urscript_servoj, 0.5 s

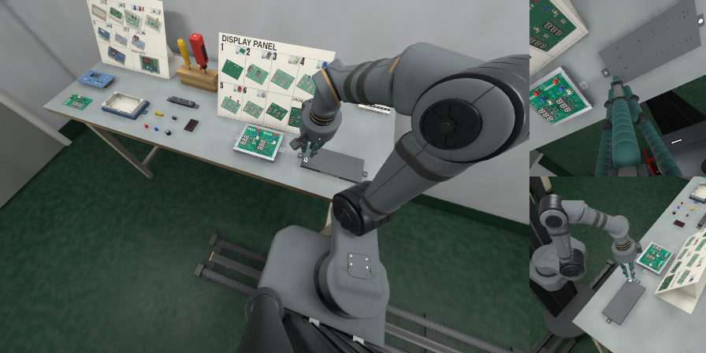R joints -8 -36 -5 132 -24 55 22, 423 174 86, 17 0 -98, 24 -97 4, 21. Torso joints 620. Base. Camera 1 190 635, 44 16 -88, 33 -94 0
servoj([-0.1480, -0.6202, -0.0922, 2.2971, -0.4192, 0.9523, 0.3800])
rq_move(213)
set_torso([0.620])
set_base([0.000, 0.000, 0.0000])

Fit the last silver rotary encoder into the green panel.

servoj([-0.1644, -0.6203, -0.0746, 2.3753, -0.4076, 0.8436, 0.4538])
